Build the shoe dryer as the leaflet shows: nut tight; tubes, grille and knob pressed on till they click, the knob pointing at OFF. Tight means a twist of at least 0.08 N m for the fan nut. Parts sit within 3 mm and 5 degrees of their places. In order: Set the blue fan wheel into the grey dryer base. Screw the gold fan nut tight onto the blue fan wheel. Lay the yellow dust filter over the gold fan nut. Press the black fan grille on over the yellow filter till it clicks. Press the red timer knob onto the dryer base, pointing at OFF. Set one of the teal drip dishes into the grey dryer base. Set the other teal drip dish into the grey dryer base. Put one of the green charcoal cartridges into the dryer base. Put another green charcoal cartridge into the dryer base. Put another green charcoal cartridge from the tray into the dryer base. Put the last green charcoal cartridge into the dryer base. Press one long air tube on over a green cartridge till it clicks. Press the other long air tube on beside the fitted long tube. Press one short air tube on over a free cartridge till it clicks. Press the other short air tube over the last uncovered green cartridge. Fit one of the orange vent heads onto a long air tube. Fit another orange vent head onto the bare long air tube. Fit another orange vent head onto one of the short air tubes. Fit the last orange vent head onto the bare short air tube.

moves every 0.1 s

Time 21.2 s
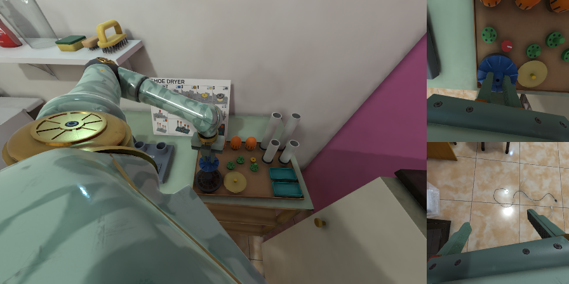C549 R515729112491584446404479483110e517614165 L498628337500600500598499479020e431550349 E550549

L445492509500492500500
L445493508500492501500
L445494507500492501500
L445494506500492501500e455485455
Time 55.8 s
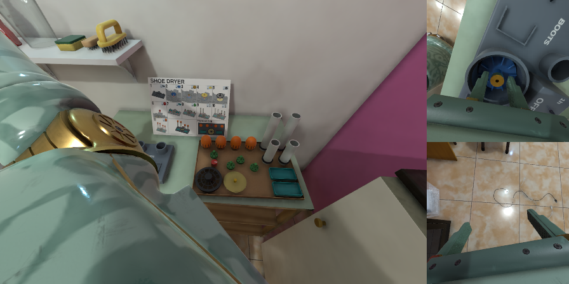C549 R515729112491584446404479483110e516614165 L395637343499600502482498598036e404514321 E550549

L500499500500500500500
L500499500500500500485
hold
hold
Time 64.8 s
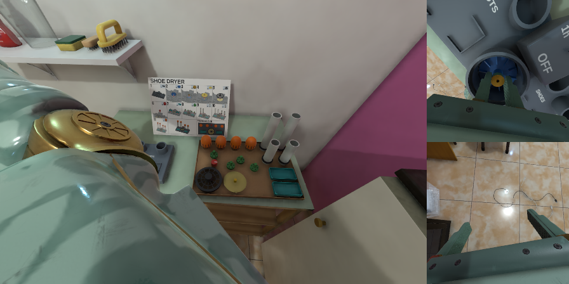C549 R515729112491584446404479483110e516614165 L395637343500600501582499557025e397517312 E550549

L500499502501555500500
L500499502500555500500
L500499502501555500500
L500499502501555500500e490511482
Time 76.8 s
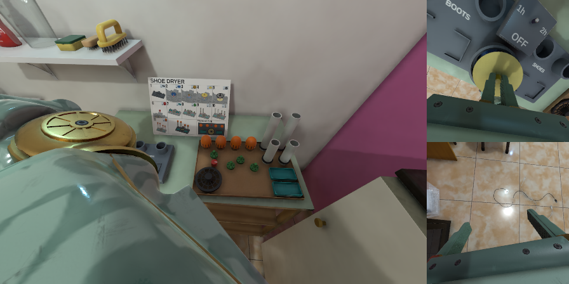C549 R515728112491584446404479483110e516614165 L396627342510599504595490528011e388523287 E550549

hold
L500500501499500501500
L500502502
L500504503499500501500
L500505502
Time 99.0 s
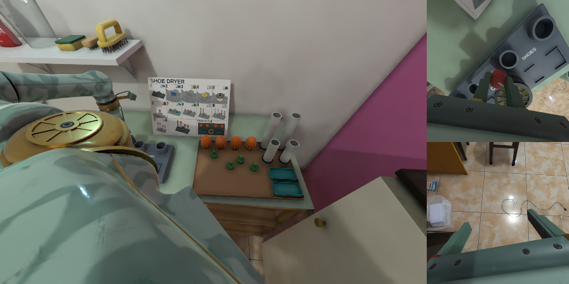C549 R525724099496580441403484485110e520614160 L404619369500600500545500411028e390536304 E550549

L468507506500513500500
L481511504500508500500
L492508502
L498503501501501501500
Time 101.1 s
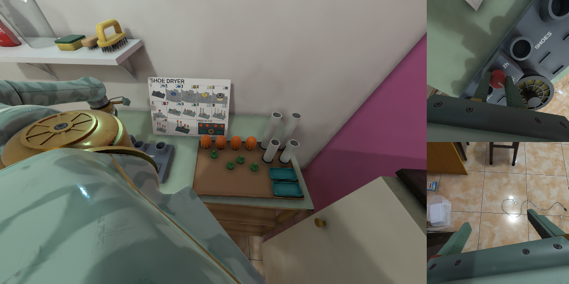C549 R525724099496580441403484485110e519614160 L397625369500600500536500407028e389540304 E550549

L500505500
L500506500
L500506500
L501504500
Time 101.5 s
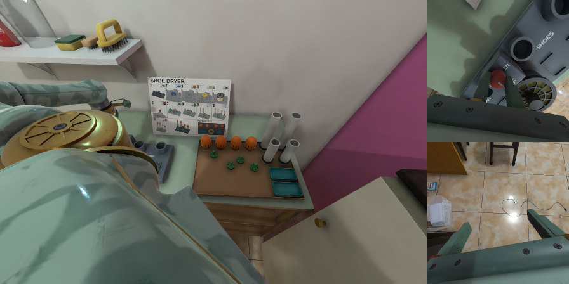C549 R525724099496580441403484485110e519614160 L397627369501600500536500407028e390541304 E550549

L501504500
L500505500
L500506500
L500509500
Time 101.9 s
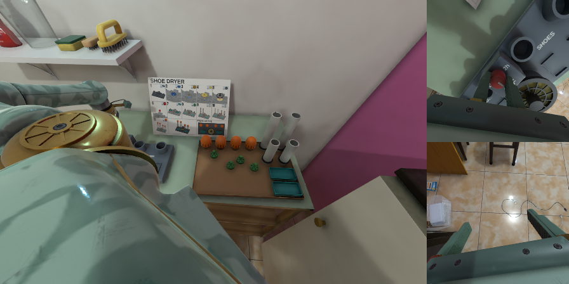C549 R525724100496580441403484485110e519614161 L397627370500600501536501407028e389541305 E550549

L500511500
L500501501
hold
hold
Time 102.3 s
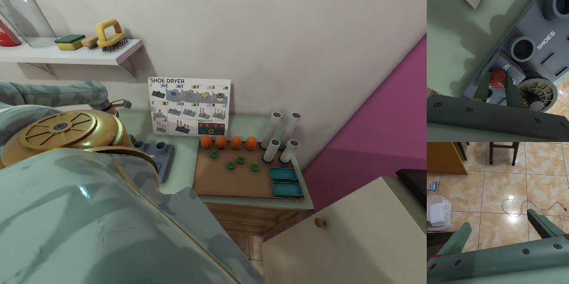C549 R525724099496580441403484485110e519614161 L397628369500600501536501407028e390541305 E550549

hold
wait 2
L501499500
L501498500
hold
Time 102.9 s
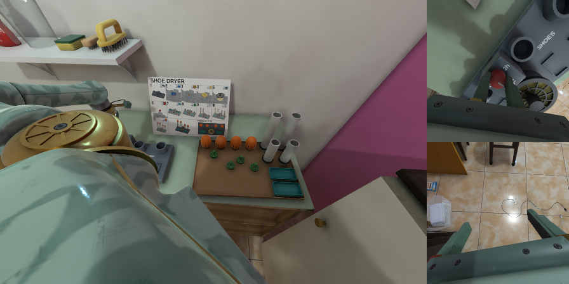C549 R525724099496580441403484485110e519614160 L397628369500600501536500407028e390541304 E550549

hold
L500499500
hold
hold
hold
L500500500
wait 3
L500500500500500500516
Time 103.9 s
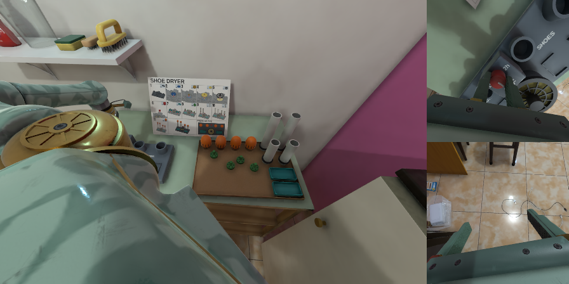C549 R525724099496580441403484485110e519614161 L397628369501600501536500407031e390541305 E550549

hold
hold
hold
L500497500
L501489500
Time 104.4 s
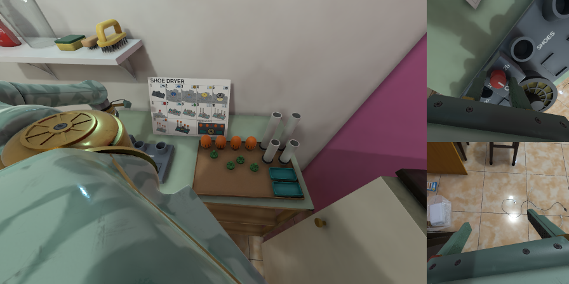C549 R525724099496580441403484485110e519614160 L397627369500600501536500407044e390541304 E550549

L503480499
L511473498500498500500
L521473496500496500497
L537485492500493500500e501488500
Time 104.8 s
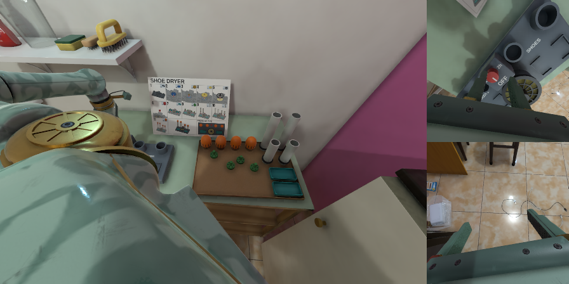C549 R525724099496580441403484485110e519614160 L403617368500600501540501408041e389535303 E550549

L548498490499491500500e503493506
L553505489499490499500
L553507489500489499497
L553507489500489500500
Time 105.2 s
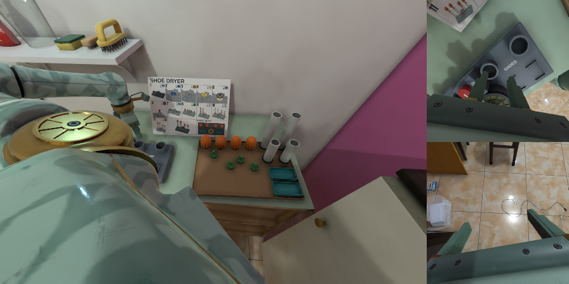C549 R525724099496580441403484485110e519613160 L425618364500600501553501415038e391532306 E550549

L553507488500490500500e510501523
L553507489500490500500e511505525
L553506489500490499496e513506527
L553506489499489499500e517508530
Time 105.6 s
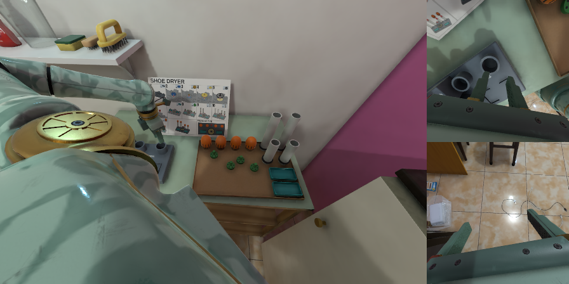C549 R525724099496580441403484485110e520614160 L447622359500600501565500424034e396534317 E550549

L552506489499489500500e520512532
L552506489500490500500
L553506489500490500496
L553506489500489500500
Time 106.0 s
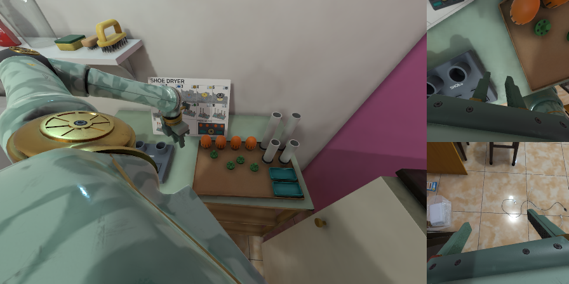C549 R525724099496580441403484485110e519614161 L469624355500600500576500434030e406539331 E550549

L553506489500489500500
L553506489500490499500
L552506489500490499497
L553506489500489500500
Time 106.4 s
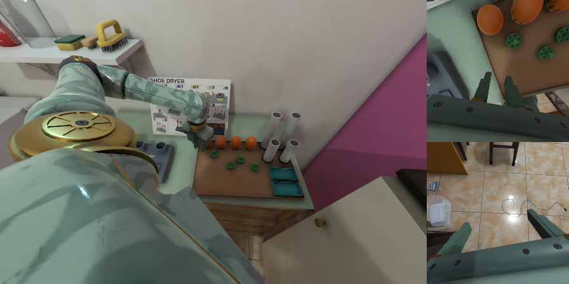C549 R525724099496580441403484485110e519614160 L491627350500600500585500447027e421547344 E550549

L553506489500489500500
L553506489500490499500e550514520
L552506490500490499496e551513516
L552506490501490500500
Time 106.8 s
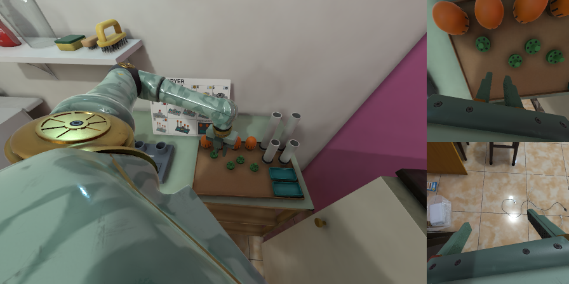C549 R525724099496580441403484485110e519614160 L511629346500600500591500458023e442554352 E550549

L552506489500490500500
L553506489500490499500
L553506489500490499496
L553506489501490499500
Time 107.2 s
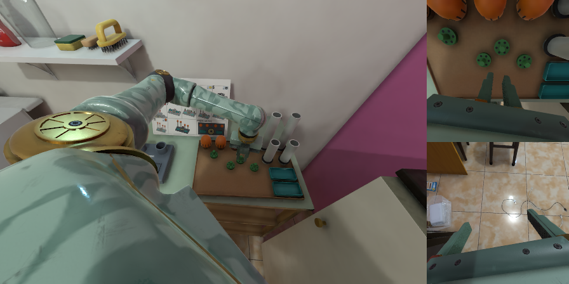C549 R525724099496580441403484485110e519614160 L536632341500600499596500474019e464559354 E550549

L553506490501489500500
L553506490500489500500
L552507490500490499497
L549509490500491499500
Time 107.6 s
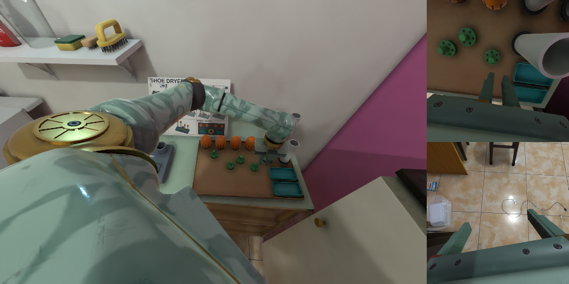C549 R525724099496580441403484485110e519614160 L557635336499600499599500489016e486563350 E550549

L542511491501492499500
L527514495501495499500
L513515498500498499500
L503510500500499499500
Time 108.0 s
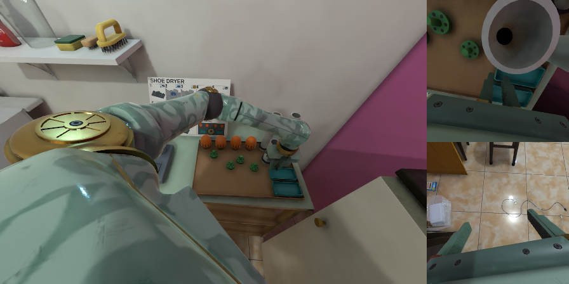C549 R525724099496580441403484485110e519614160 L568641334500600499600500495016e498567343 E550549

L500503501
hold
hold
L498505501
L497511502
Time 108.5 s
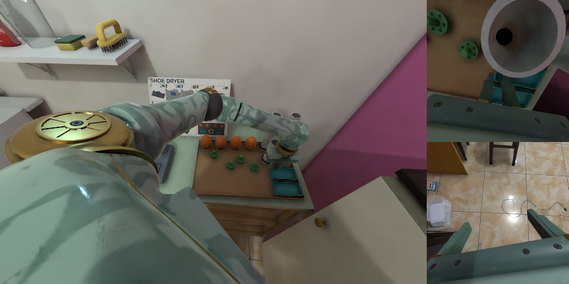C549 R525724099496580441403484485110e519614160 L567642334500600500600500495016e498568343 E550549

L497516502
L499517501
L500515500
L500512499
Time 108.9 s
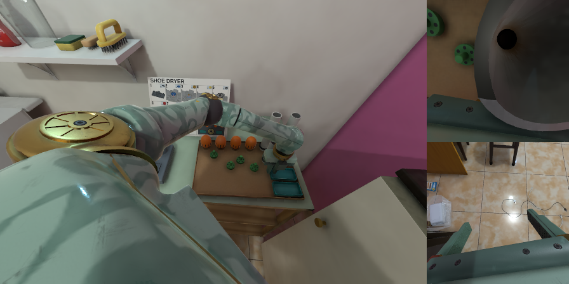C549 R525724099496580441403484485110e519614160 L567649335500600500600500496016e498571341 E550549

L500507500
hold
hold
L499499499500500500484
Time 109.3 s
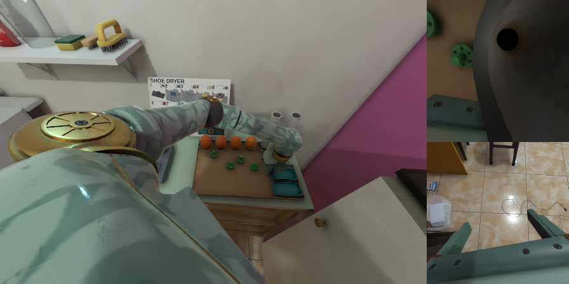C549 R525724099496580441403484485110e519614160 L567650335500600500600500495016e499572341 E550549

hold
hold
hold
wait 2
L500490500
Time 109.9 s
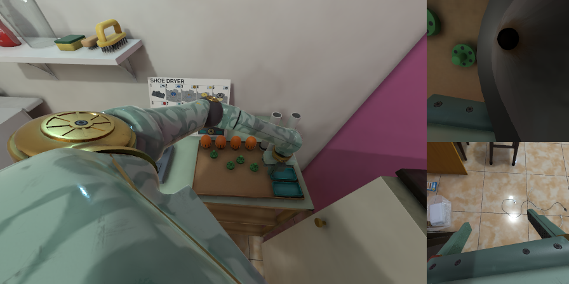C549 R525724099496580441403484485110e519614160 L567650335500600500600500495002e499572341 E550549

L499480500
L493467501
L483462501
L467468502
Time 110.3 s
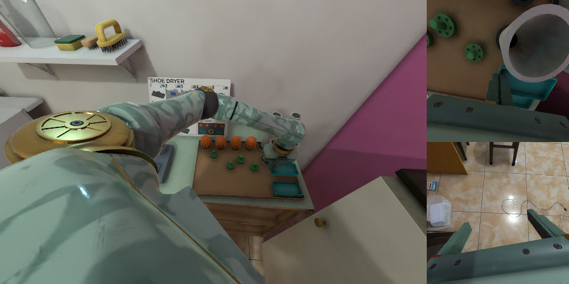C549 R525724099496580441403484485110e519614161 L564639335501600500600499495002e494566346 E550549

L452479502501500501500
L444488502
L443492502
L443494501500500501500
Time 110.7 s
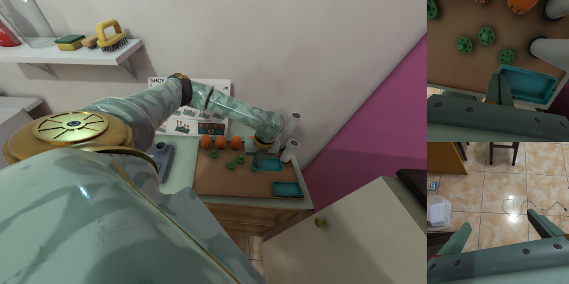C549 R525724099496580441403484485110e519614160 L543632336501600502600499495002e475561353 E550549

L442494501
L441494502501501502500
L442494502
L442494502
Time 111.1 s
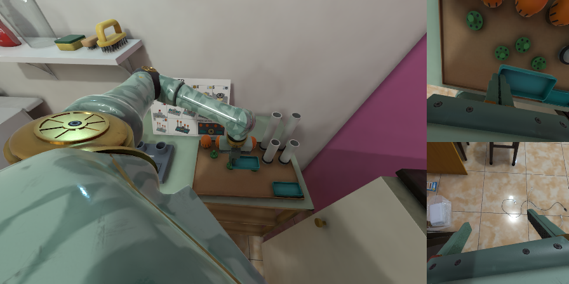C549 R525724099496580441403484485110e519614160 L519630337500600503600500495002e452556354 E550549

L442494502501500501500
L442494501
L443495501
L443495502
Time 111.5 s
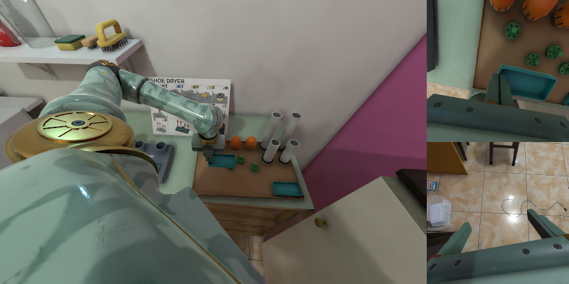C549 R525724099496580441403484485110e519614160 L495627338499600504600501495002e428550347 E550549

L443494502501500501500
L443494502
L444494502501500501500e453476458
L444494502501500501500e457477453
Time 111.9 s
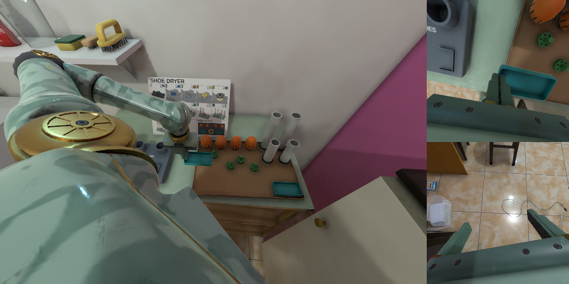C549 R525724099496580441403484485110e519614160 L475625339499600505600502494002e407540332 E550549

L445494501
L444493502501500501500
L444493502e474478446
L444494503501500501500e479481447
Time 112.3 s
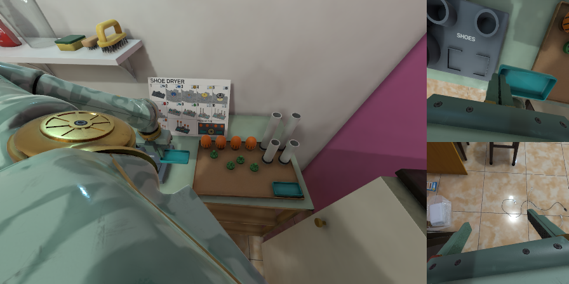C549 R525724099496580441403484485110e519614160 L448623340498600507600503494002e393530311 E550549

L444494502e485484449
L444494503501500501500e489486453
L444494503e493489457
L444494503501500501500e496489463
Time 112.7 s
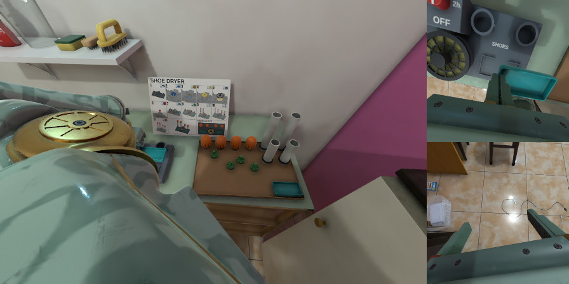C549 R525724099496580441403484485110e519614161 L425620341497600508600503495002e388525291 E550549

L444495502e501482474
L444495501501501500500e506473487
L444494502e509472496
L444493502501500501500e508477500
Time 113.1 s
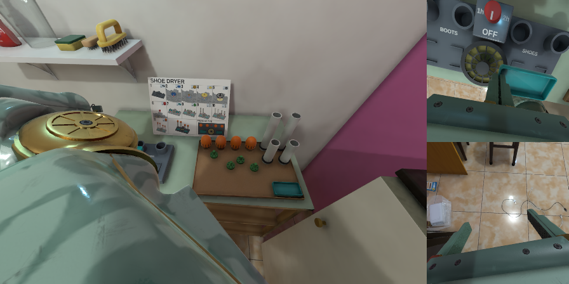C549 R525724099496580441403484485110e519614161 L401618341498600509600503494002e390516284 E550549

L443494502501500501500e506485502
L443494502502500501500e504491503
L443494503e501499503
L444493503501501501500e496510498
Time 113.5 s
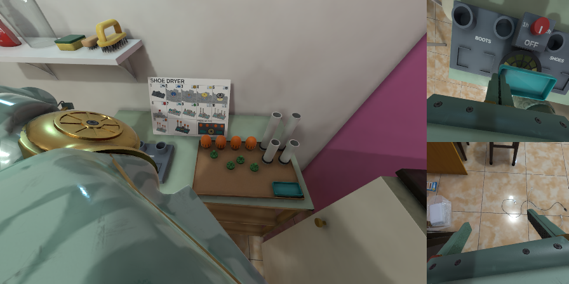C549 R525724099496580441403484485110e519614161 L377615342497599511600504495002e391512284 E550549

L444495503501501501500
L445502502
L449510503501501501500
L461521503
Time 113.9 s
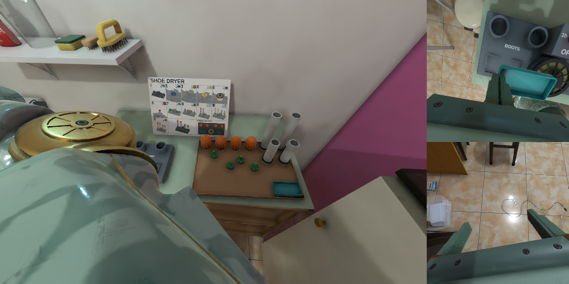C549 R525724099496580441403484485110e519614161 L357615343497599512600504494002e387523284 E550549

L474531502
L487537501500500502500
L495539501
L499533501
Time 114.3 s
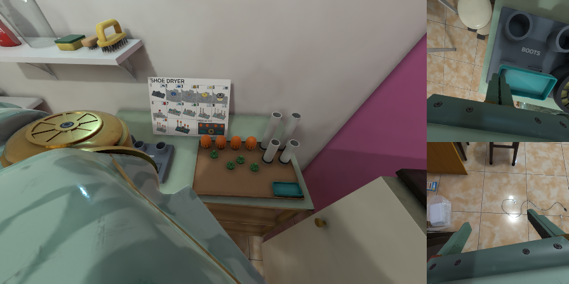C549 R525724099496580441403484485110e519614161 L347630344496599513600505494002e386537287 E550549

L501524500e499522501
L501513500500500500500e500513499
hold
hold
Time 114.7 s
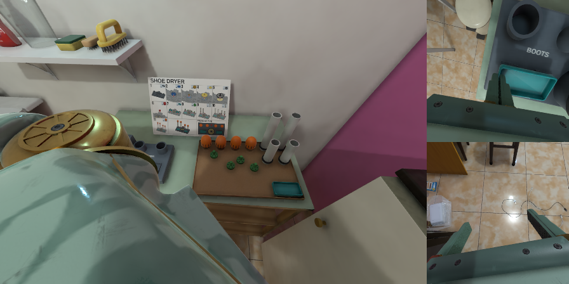C549 R525724099496580441403484485110e520614161 L347637344495599513600506494002e386543288 E550549

hold
hold
L501501499
L502502499
L501503500
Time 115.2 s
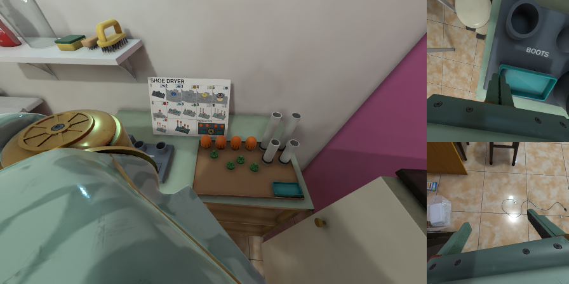C549 R525724099496580441403484485110e519614161 L347638344495599513600505494002e386543288 E550549

L500504500
L500505500
L501505500
L503502500
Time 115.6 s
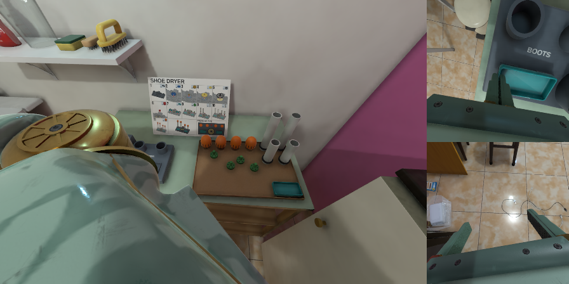C549 R525724099496580441403484485110e519614160 L347640344495599513600505494002e386545288 E550549

L504501499
L503501499500501498500
L502502500500501497500
L501503501500500496500
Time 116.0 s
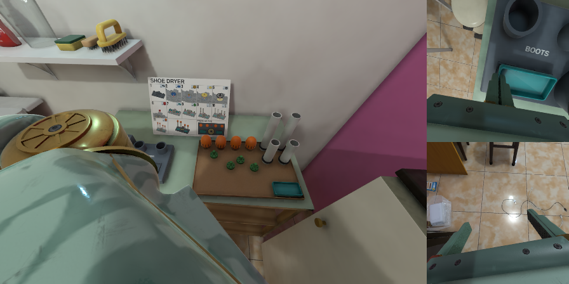C549 R525724099496580441403484485110e519614161 L348641343498599513600503493002e386546288 E550549

L500503500500500496500
L500502498
L499500496
L499500496497500500500
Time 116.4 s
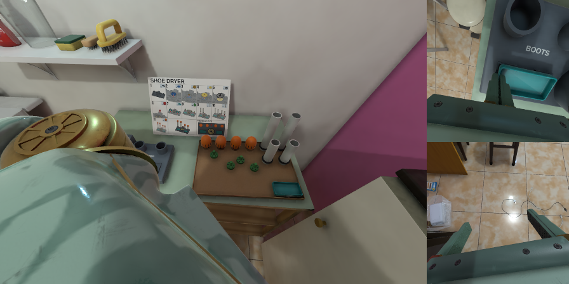C549 R525724099496580441403484485110e519614160 L348642343501599513600500493002e386548288 E550549

L499500498494500500500
L500502501493500501500
L500502501493500501500
L500502501495500501500
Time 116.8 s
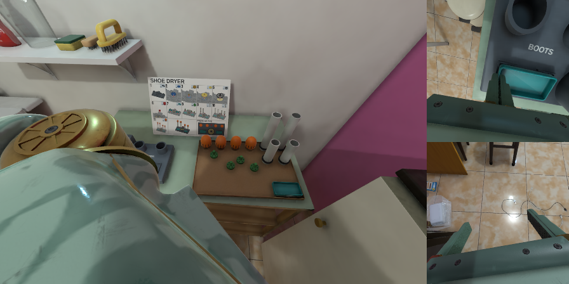C549 R525724099496580441403484485110e519614160 L348642342501600504600500493002e387549293 E550549

L500501502496500500500
L500502501e502507501
L501503501e501508497
hold
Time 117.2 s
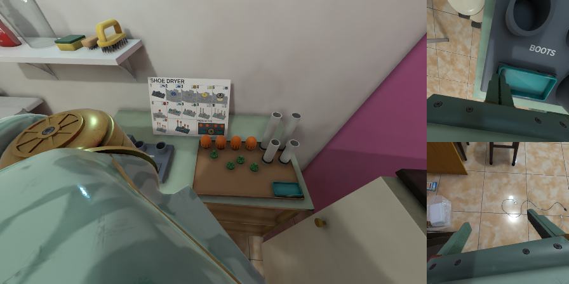C549 R525724099496580441403484485110e519614161 L348643343500600500600500493002e387551295 E550549

hold
hold
L500500500500500500500
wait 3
L500500500500500500512
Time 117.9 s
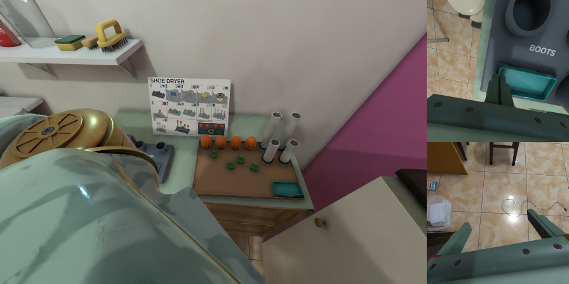C549 R525724099496580441403484485110e519614161 L348643343500600500600500493002e387551295 E550549

hold
hold
hold
L500496500
L501489500
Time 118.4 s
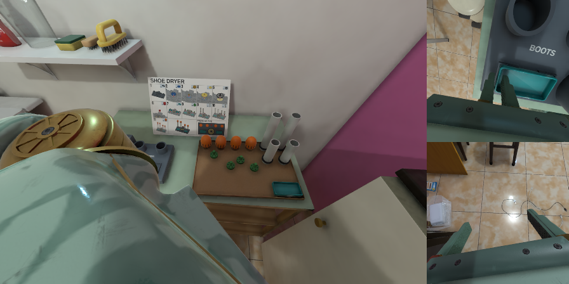C549 R525724099496580441403484485110e519614161 L348643343500600500600500493014e387551294 E550549

L501478500
L502463499
L509456499500502500500
L525460500500505499500
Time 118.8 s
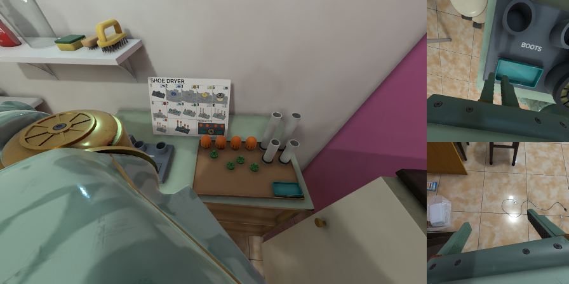C549 R525724099496580441403484485110e519614160 L350629343500600500600500492014e386540291 E550549

L540471500500508499500
L551483500500509499500
L556493500500510499500
L558498500500511499500
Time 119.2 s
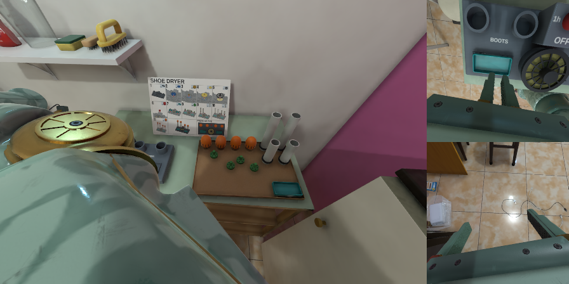C549 R525724099496580441403484485110e519614161 L368621343500600501598500480014e387526286 E550549

L558500500500511499500
L558500500500511499500
L558501500500511499500
L558501499500511499500e505490513
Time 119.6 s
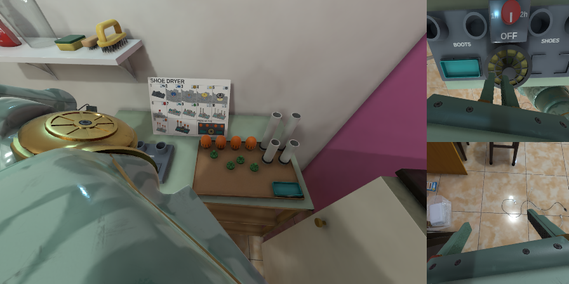C549 R525724099496580441403484485110e519614161 L392621343500600501594500465014e389519288 E550549

L558501499500511499500e504494515
L557500499500511500500e505496519
L556501499500511500500e505500523
L557501498499511499500e506503526
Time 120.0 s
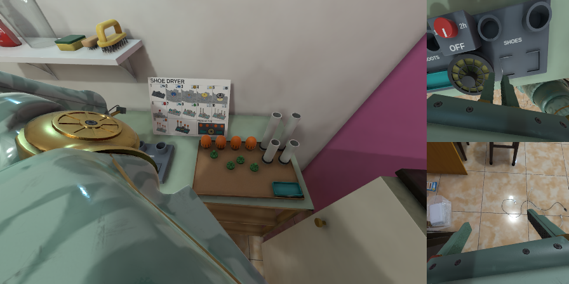C549 R525724099496580441403484485110e520614161 L416621343499600501587501450014e391517296 E550549

L556502498499511499500e507506529
L556502497500511499500e509510532
L556502497500510500500e509514534
L556502496500510500500
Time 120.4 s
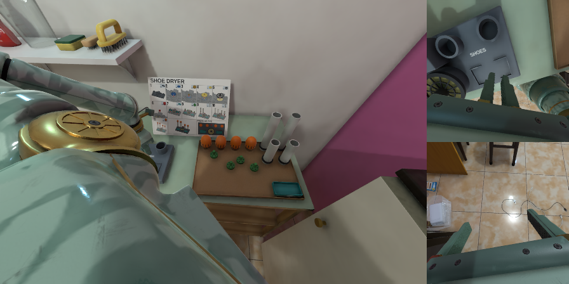C549 R525724099496580441403484485110e519614161 L439622342500600500578500437014e395520309 E550549

L556503496500511499500
L556503496500511499500
L556504496500511500500
L556504496500511500500
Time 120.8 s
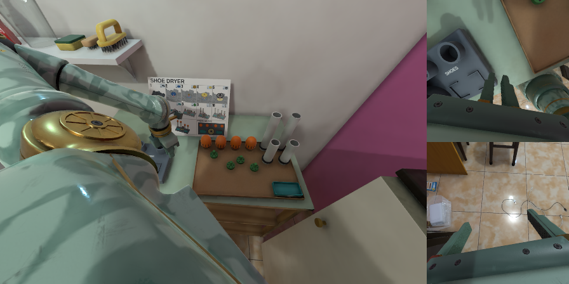C549 R525724099496580441403484485110e519614161 L463623340500600500567500426014e403530327 E550549

L556504495500511500500
L555504495500511499500
L555505495500510499500
L556505494500510499500
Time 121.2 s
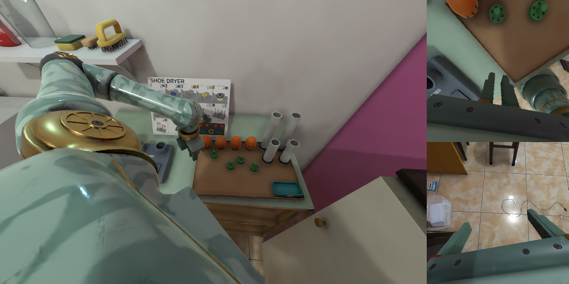C549 R525724099496580441403484485110e519614160 L486625338500600500555500416014e418546342 E550549

L556505493500511500500e551533526
L556506493500511500500e554530521
L556506493501511500500e555525517
L555507492501511499500e555524511
